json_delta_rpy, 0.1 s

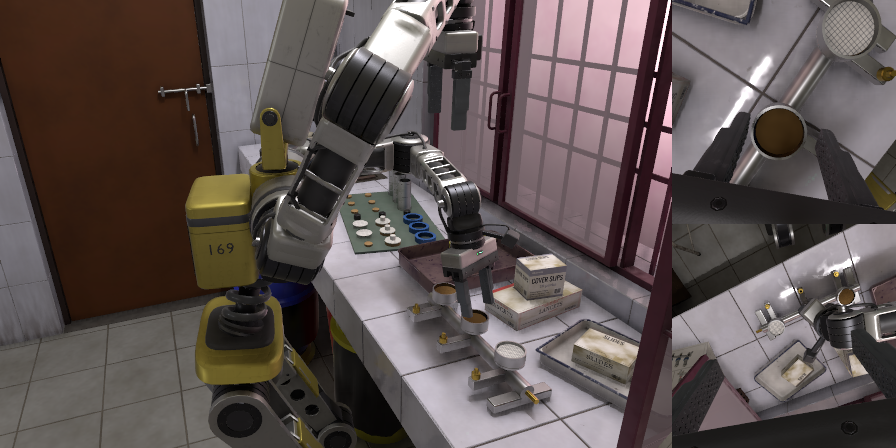R 303 -157 1324, 0 0 -100, 0 100 0, 110. L 401 -102 938, 14 -21 -97, -83 -55 -1, 57. Base. Camera 40 -963 1506, 10 91 -40, 99 -12 -4

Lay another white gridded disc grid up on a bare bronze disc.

{"left": {"position": {"x": -4.8, "y": 22.4, "z": -0.4}}}
